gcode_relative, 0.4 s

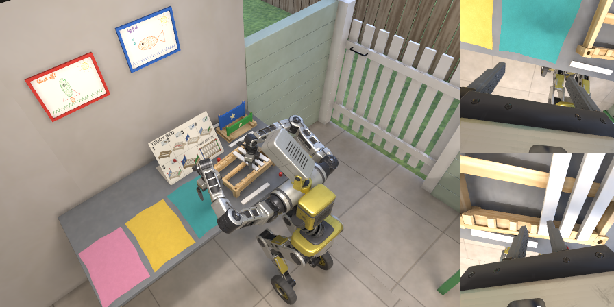R 389 30 114, 0 0 -100, 47 -88 0, 35. L 308 371 248, 0 0 -100, 0 -100 0, 110. Base. Camera -560 806 1606, 55 -37 -75, -62 -78 -7

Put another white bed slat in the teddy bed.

T1 G91 G1 X-26.3 Y9.8 Z-0.8 A-0.1 B0.2 C14.6 S35.0
